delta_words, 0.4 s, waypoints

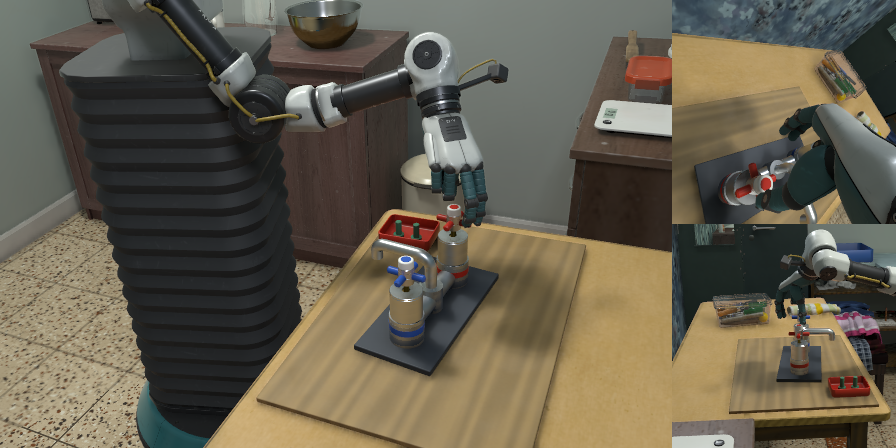R 158 504 912, -1 100 2, 20 2 -98, 76, tips 17 -1 125, 23 90 125, 7 90 125, -10 40 66, -21 39 60. Base. Camera 682, -3 50 87, 100 7 0

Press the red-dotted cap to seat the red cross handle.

R left 7 up 72 away 37 tipnear 1 close 3t498503499i500501500m500501500r500500499l500500500 B500500500
